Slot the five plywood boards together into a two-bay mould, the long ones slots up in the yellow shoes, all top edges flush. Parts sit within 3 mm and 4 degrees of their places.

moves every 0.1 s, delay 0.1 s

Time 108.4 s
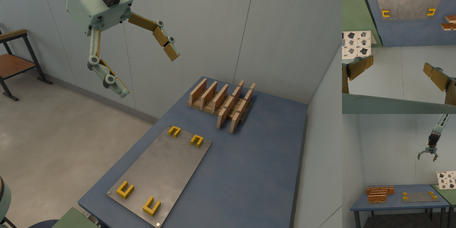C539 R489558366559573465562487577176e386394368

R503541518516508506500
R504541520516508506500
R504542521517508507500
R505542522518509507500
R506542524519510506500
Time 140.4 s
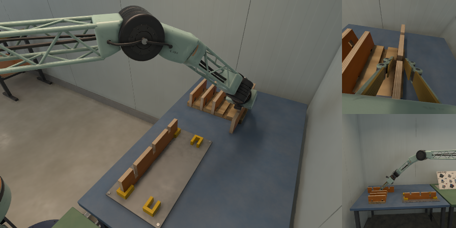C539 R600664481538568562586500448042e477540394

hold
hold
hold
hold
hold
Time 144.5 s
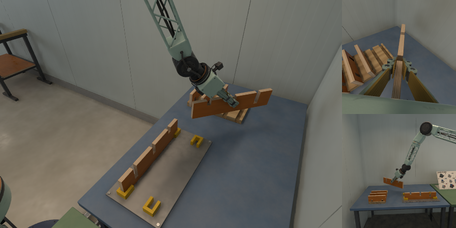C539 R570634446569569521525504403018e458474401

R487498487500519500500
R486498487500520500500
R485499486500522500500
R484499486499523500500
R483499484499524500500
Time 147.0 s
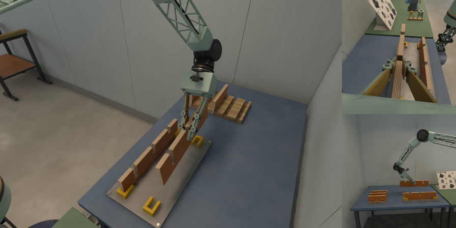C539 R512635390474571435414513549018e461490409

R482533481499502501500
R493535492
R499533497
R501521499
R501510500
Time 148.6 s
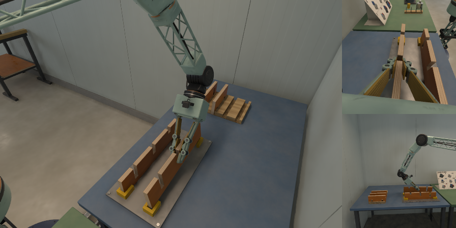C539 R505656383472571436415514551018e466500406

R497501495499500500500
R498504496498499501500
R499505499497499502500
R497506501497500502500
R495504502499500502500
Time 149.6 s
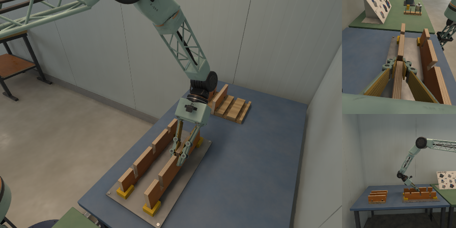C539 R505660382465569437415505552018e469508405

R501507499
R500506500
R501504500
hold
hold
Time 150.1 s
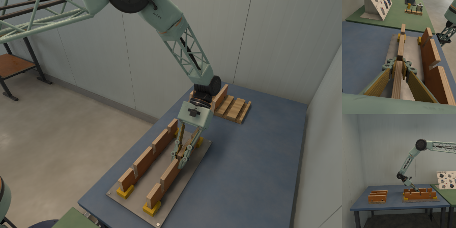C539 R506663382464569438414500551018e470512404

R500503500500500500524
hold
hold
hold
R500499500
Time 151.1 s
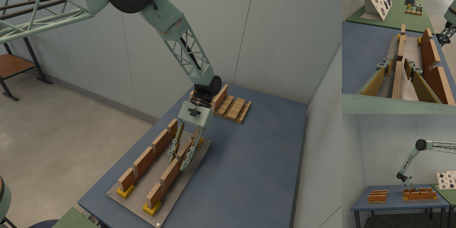C539 R506662382463569438414500551042e470511403

R503443505500498500500
R507434513500495501500
R513444525499487501500
R521466537499477501500
R523488542498470501500
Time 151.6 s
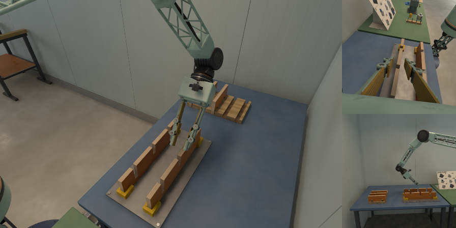C539 R509635387470571436410500543042e463489405

R522498540498466500500
R520500535499465499500
R519500534500465499500
R519501534500465499500
R519501534500464499500
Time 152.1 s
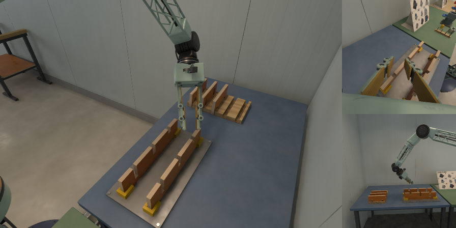C539 R520632405507570429401499489042e450483422

R518499534501464499500
R519500534501464499500
R519500534501465499500
R518501535502465500500
R517500534502466500500
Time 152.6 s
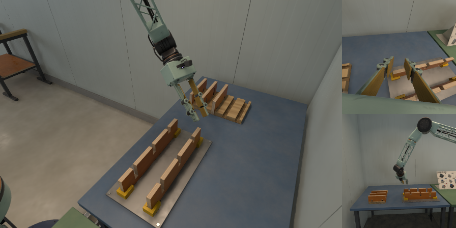C539 R530632422547569445425499434042e440474429

R516500531502467500500
R515502530502469500500
R515501528502471501500
R514501527502472501500
R513501526502473501500
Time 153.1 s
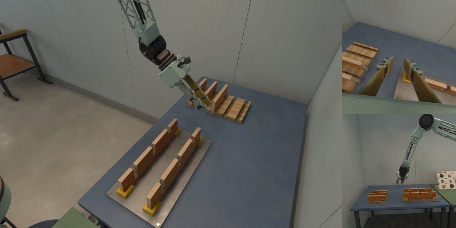C539 R538631438568569477469499405042e439467425

R512501524502474500500
R512500524502474500500
R512501523502475501500
R512501522501476501500
R511500522502477501500
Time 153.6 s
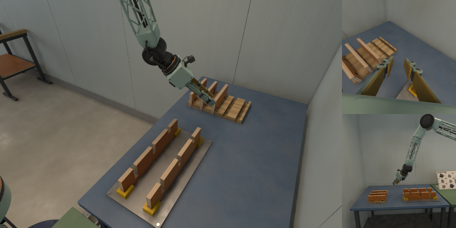C539 R544632450571570507512498401042e444465417

R510500520502478501500
R510501518502479501500
R510501518502480500500
R509501518502481500500
R508501516502482501500
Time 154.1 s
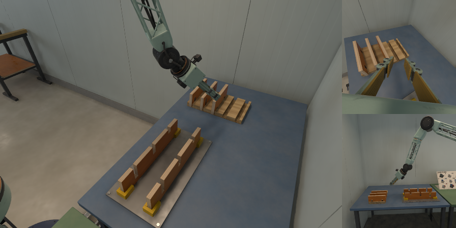C539 R550632460564571531545498411042e450466408

R508501516502482501500
R508501516501482501500
R508501516501483500500
R509500518502484500500
R510501520502485500500
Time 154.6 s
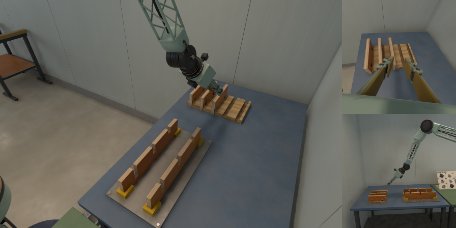C539 R554631469552571548569498427042e456470402

R512502522501485501500
R516502530501486501500
R521502538501488500500
R524516544501492500500
R526532548
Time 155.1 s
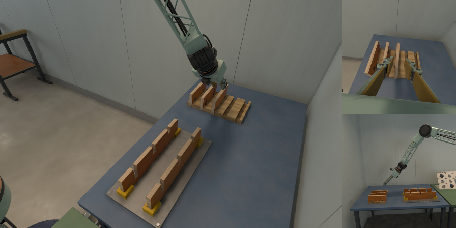C539 R561632483538571559584500446042e461480401

R522547540
R516552528
R510548515
R506544509
R503532505
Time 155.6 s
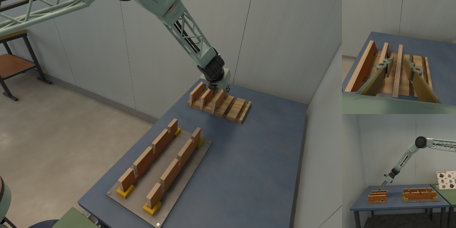C539 R570653499535572560586501449042e466508410

R502517503
hold
hold
R500501500
hold
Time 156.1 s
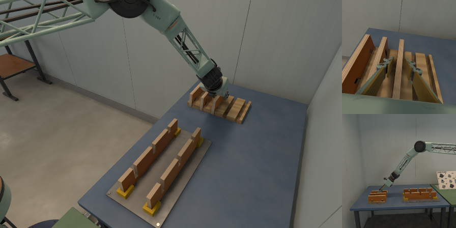C539 R571661501537571561586500448042e467517411

hold
hold
R500500500500500500467
hold
hold
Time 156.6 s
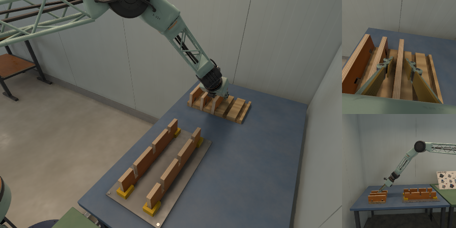C539 R571661501537571561586500448040e467517411

hold
hold
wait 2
R500496500
R500490500
R500477499
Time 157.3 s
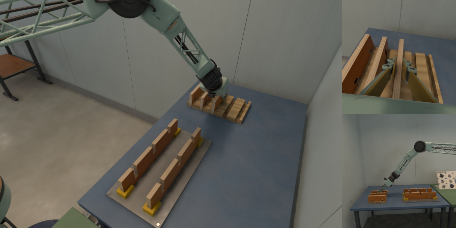C539 R571661501537571561586500448017e467516411

R498465497
R494456490
R488452482
R486455479
R486463480
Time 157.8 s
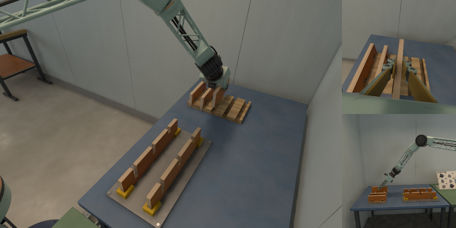C539 R569644497538570561585499447017e465499408

R489475485
R493484490
R497492495
hold
hold
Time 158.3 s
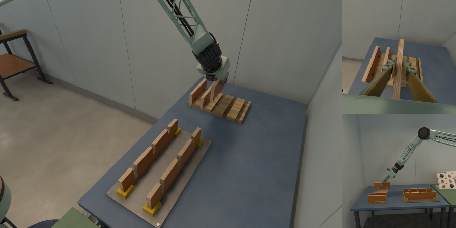C539 R565631490537571560585500448017e462485404

R497499495
R492498489
R485497479500501500500
R479498471500503500500
R475498466499506500500
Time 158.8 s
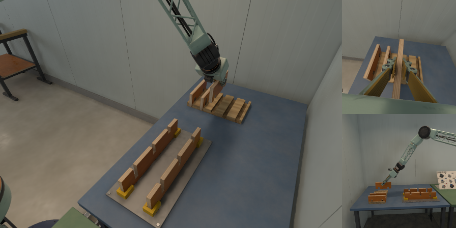C539 R562631485538570560585499447017e461481402

R473498464499508500500
R474499466498510501500
R476498469498511501500
R477499471498512501500
R478499470498513501500
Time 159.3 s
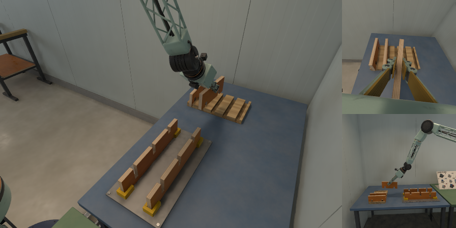C539 R550630468548569554576498435017e457468398

R478499469498514500500
R476499468497516500500
R474498465497517500500
R472498460497519500500
R470498455497522500500
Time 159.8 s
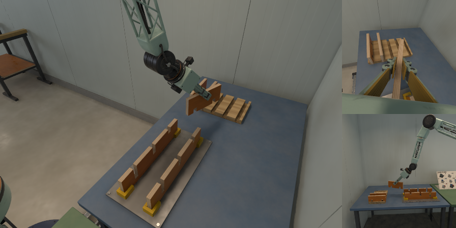C539 R537629451560570539557497418017e450459399

R466498452496524500500
R463497449495526500500
R462497446495527500500
R461498445495528500500
R462498446495528500500
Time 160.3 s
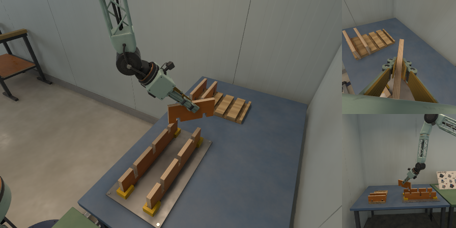C539 R520627426570570512521495402017e442452405

R462497446495528500500
R462497446495528501500
R462497446495527501500
R461498446495526501500
R461497446496524501500
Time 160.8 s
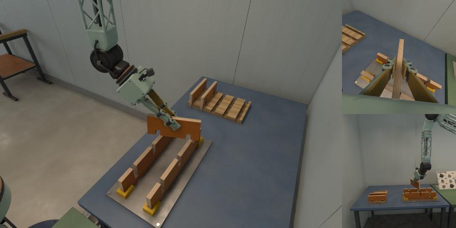C539 R500626397567571477477490403017e435448411

R462497448496520501500
R464497451497514501500
R468500456498509500500
R474507464
R482515474
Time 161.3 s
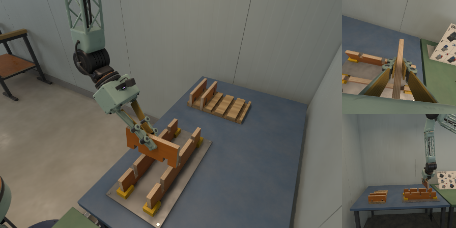C539 R481625371557570457451487414017e436447409

R491523486
R497523495499502501500
R500515500
R499506501
hold
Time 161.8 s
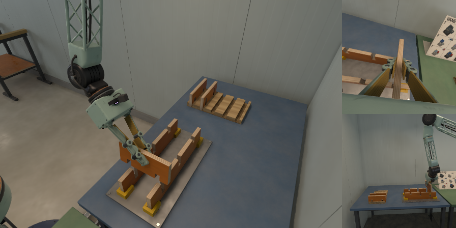C539 R477634364556569454449486415017e443458411

hold
hold
hold
R501504501
R501507501500499500500
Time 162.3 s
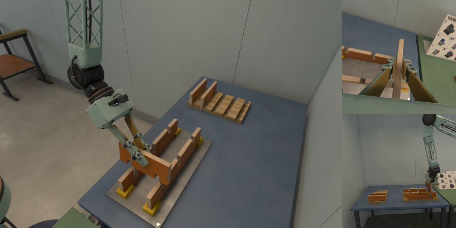C539 R476634364555570455449486415017e443458411

R501509501
R500509500
R500507500
R500505500
R501502503
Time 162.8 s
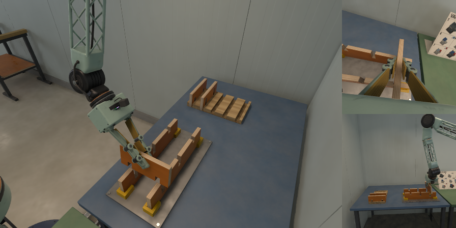C539 R477638364556570455450486415017e445463412

R502502504501500499500
R501503501503500498500
R499504498506500496500
R498507495508500495500
R498511494508501496500
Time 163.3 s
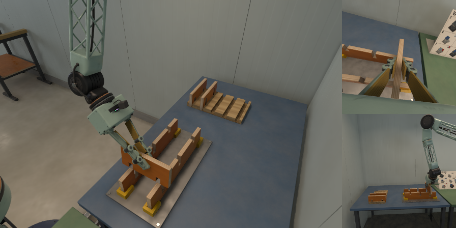C539 R477640364558570459449491414018e447465411

R498517496505501498500
R499521498
R500523500
R500523499
R500518500
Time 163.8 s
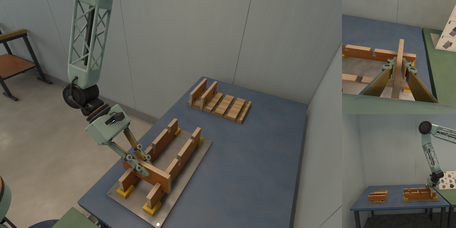C539 R476649363561571463449499414017e454476410

R500512500
R501506499500500500500
R503503498
R504503497
R504504497
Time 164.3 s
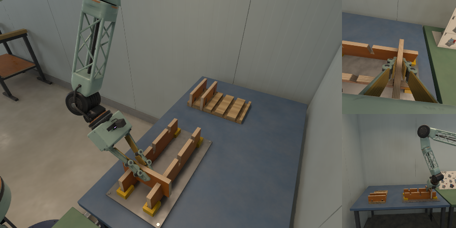C539 R477654362561570463449500414017e457483411

R502504499
R500505501
R499508501
R498511501
R498510501
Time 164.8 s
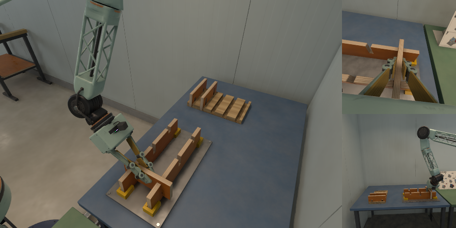C539 R478657362561570463449500414017e458486411

R499508501
R499504500
hold
hold
R500502500500500501525
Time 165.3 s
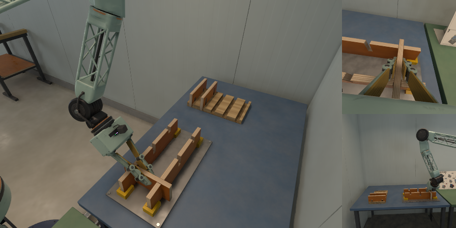C539 R477661362561570463449500414017e459490412

hold
hold
hold
hold
hold
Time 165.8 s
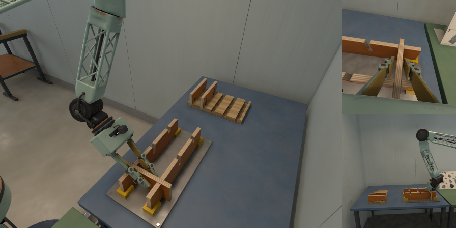C539 R477661362561570463449500414041e459490412

R500497500
R500492500
R500481500
R500470500
R501458501
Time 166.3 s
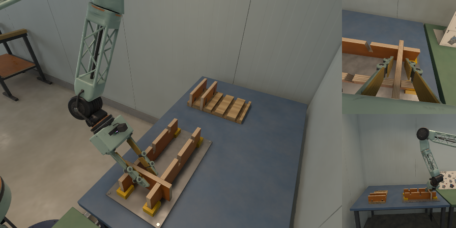C539 R477658362561570463449500414043e458486411

R502448504500500500500
R506448515500498500500
R513460533500496500500
R521476549499492500500
R525490558499487500500
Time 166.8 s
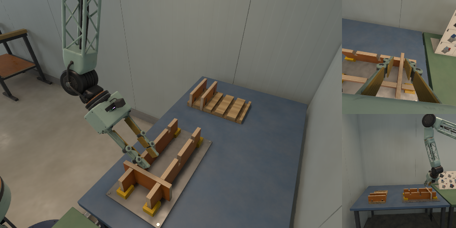C539 R479634368562571466452500412043e445458408

R525497561500482500500
R526500562501478500500
R526500562502475500500
R525500562502474500500
R525500562502474500500
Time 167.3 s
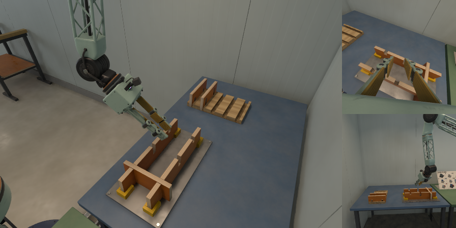C539 R492632399569571485480498402043e437454414

R525500562502474500500
R525500561503474500500
R525500561503473501500
R525501562503473501500
R525500561503474501500
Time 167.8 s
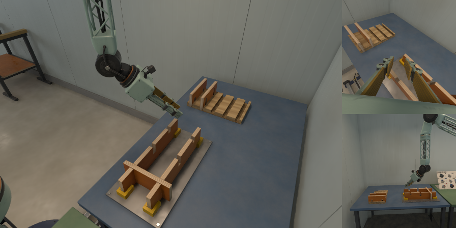C539 R505632431569571514522497403043e438454414

R525500561503474501500
R525499560502473501500
R524500558502474501500
R522500555503476501500
R520500551503478501500
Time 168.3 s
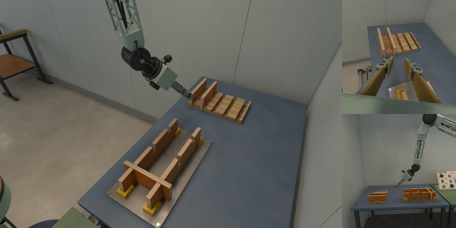C539 R517632463556572540560497420043e442457411

R520500549502480501500
R520501548502482501500
R522501552502485500500
R523502555502489500500
R524507558502493500500
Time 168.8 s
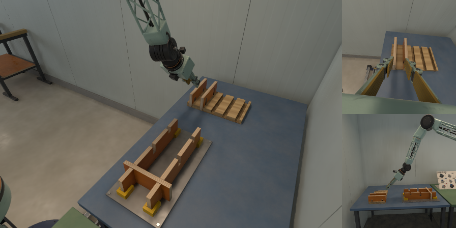C539 R528632489540573555582499443043e447466413

R523516556
R521530547
R515542533
R510546520
R508543513
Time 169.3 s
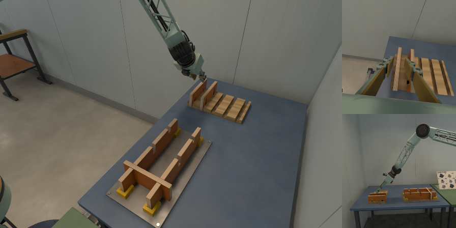C539 R539642514535574558586500449043e450486424

R506537508
R503534504
R502525501
R500515500
R501505499
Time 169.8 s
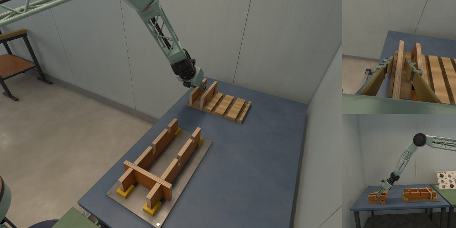C539 R541660519536573559586500448043e454503428

hold
hold
hold
R500500500500500500466
hold
